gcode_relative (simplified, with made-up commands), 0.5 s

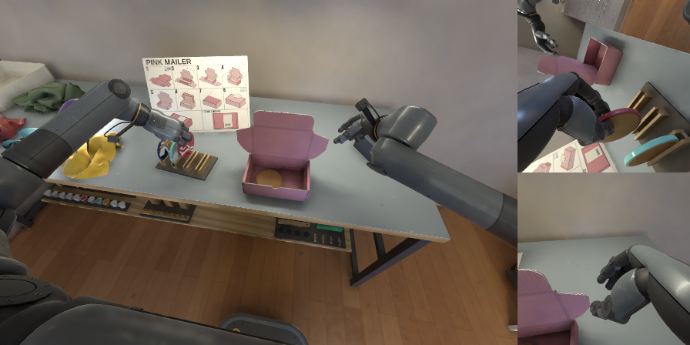R 643 -146 205, 24 52 -82, 91 -42 0, 30, tips 17 23 124, 26 70 125, 6 70 124, -13 40 67. L 605 360 137, 50 -6 -87, 13 99 1, 3, tips 17 -34 123, 24 -54 125, 6 -54 124, -13 -40 61. Base. Head 10 50. Camera 126 14 609, 63 11 -77, 17 -98 0

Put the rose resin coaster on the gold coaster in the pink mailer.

T1 G91 G1 X0.0 Y0.0 Z0.0 A0.0 B0.0 C0.0 S30.4
T2 G91 G1 X-36.9 Y-94.0 Z37.9 A9.8 B4.2 C5.7 S0.0
T2 M100 (ring) -0.1 -1.0 -3.2
